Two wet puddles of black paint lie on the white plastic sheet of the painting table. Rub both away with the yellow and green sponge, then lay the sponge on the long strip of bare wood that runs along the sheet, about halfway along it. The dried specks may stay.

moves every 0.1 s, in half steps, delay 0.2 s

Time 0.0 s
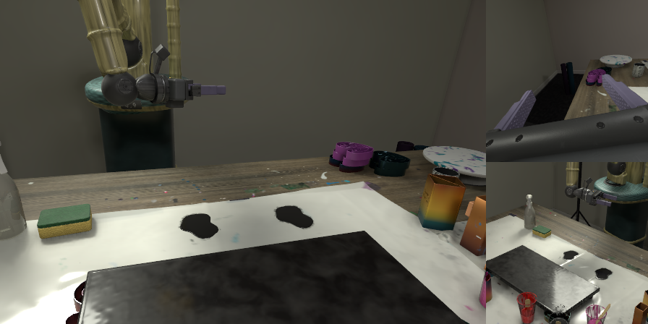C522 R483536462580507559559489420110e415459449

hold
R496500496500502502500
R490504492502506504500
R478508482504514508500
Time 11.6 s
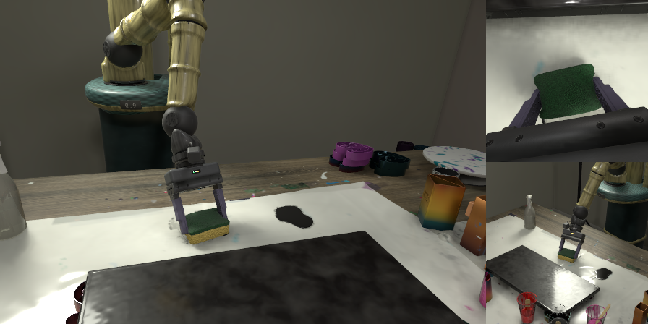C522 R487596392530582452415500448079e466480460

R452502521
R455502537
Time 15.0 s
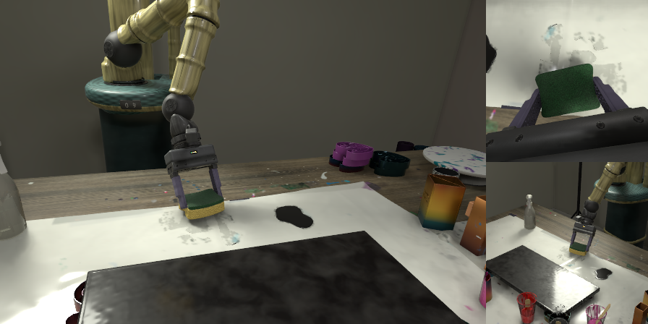C522 R485592413531582452416500446079e476475475

R604490507498482498500
R602496507500482498500
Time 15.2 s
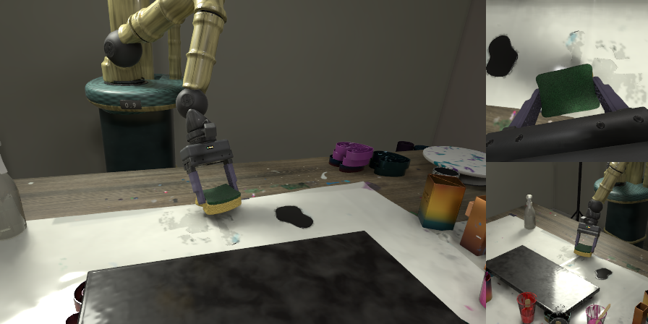C522 R496589414534582454420500440079e478473479

R600500503500482498500
R600508501498482498500
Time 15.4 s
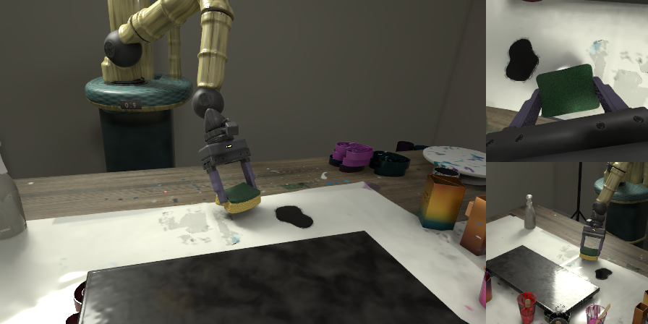C522 R507589415538582456424500435079e479473481

R594514503498484498500
R574518503498488498500
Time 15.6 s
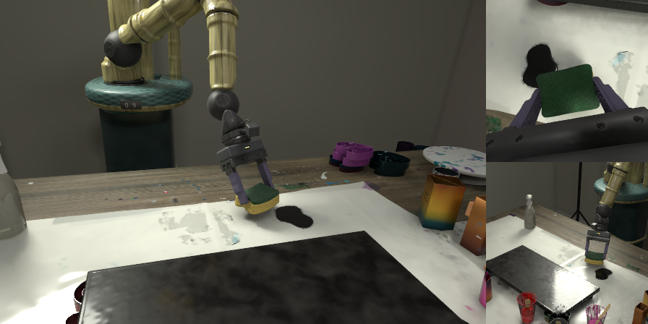C522 R518589415541581459429500430079e480475480

R548520499
R524522502500498500500
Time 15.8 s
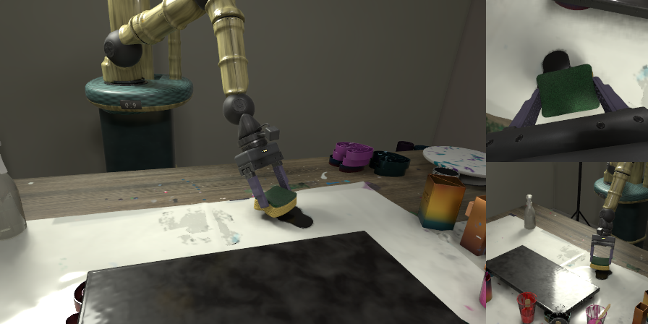C522 R528591416544581460433500426079e481478479

R508518506500498500500
R500514500
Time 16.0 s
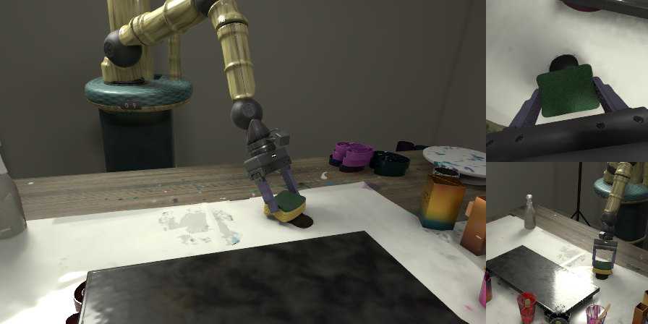C522 R533593416544581461434500425079e482482478

R496512496
R496508496
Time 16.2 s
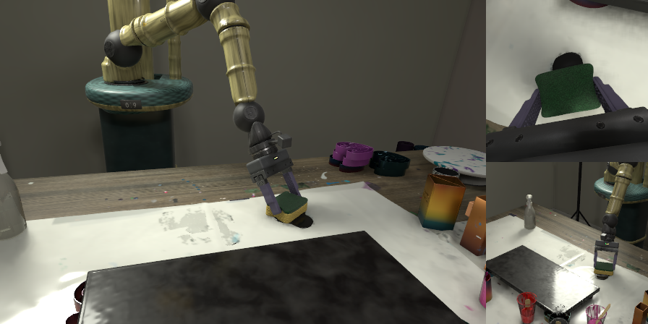C522 R533595416545581461435500424079e483484478

hold
hold
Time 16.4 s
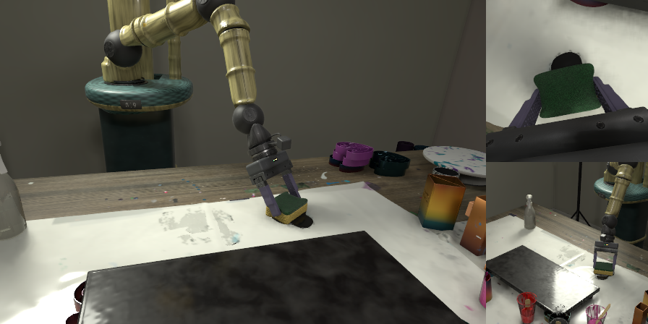C522 R533596416545581461435500424079e483485478

hold
hold
